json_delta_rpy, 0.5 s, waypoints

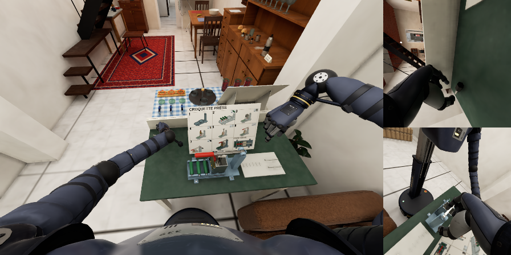R 402 -328 1111, -13 -2 -99, -40 92 3, 31, tips 15 15 124, 15 79 126, 6 43 74, -10 40 66, -21 39 59. L 634 210 827, 16 68 -71, -97 23 0, 19, tips 15 -23 124, 15 -71 126, 6 -43 74, -10 -40 66, -21 -39 60. Base. Head -1 52. Camera 126 -2 1525, 62 -1 -78, -2 -100 0

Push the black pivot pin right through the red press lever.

{"right": {"position": {"x": 0.5, "y": 0.0, "z": 0.1}, "rotation": {"roll": -0.1, "pitch": 0.0, "yaw": 0.2}, "grip": 0.33, "thumb": {"thumb_x": 0.1, "thumb_y": 0.0, "thumb_z": 0.0}, "middle": {"middle_x": 0.0, "middle_y": 0.2, "middle_z": -0.6}, "ring": {"ring_x": 0.0, "ring_y": 0.1, "ring_z": -0.8}, "little": {"little_x": -0.5, "little_y": 0.0, "little_z": 0.0}}, "left": {"position": {"x": 0.0, "y": 0.0, "z": -6.0}, "rotation": {"roll": 0.1, "pitch": 0.0, "yaw": 0.0}, "thumb": {"thumb_x": 0.2, "thumb_y": -0.7, "thumb_z": 0.0}, "index": {"index_x": -0.2, "index_y": -0.2, "index_z": 0.0}, "middle": {"middle_x": -0.6, "middle_y": 0.0, "middle_z": -0.1}, "ring": {"ring_x": 0.6, "ring_y": -0.1, "ring_z": -0.7}, "little": {"little_x": 0.6, "little_y": 0.2, "little_z": -0.7}}, "base": {"forward": 0.1, "left": -0.1, "turn_left": 0.0}}
